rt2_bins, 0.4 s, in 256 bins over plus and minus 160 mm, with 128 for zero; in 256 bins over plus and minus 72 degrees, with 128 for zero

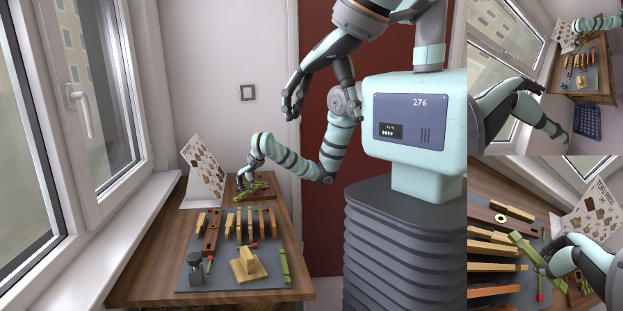R 313 -442 135, -6 13 -99, 44 -88 -14, 11, tips 14 28 105, 19 52 105, 3 51 103. L 479 140 494, 0 0 -100, -34 94 0, 81, tips 13 10 103, 18 -89 104, 3 -90 105. Base. Camera 772 461 557, -40 -88 -27, -90 43 -8

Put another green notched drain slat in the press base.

0 93 49 124 131 129 104 255 128 128 128 128 128 128 128 128 128 128 128 128 128 128 128 0 128 128 128 128 128 128 128 128 128 128 128 128
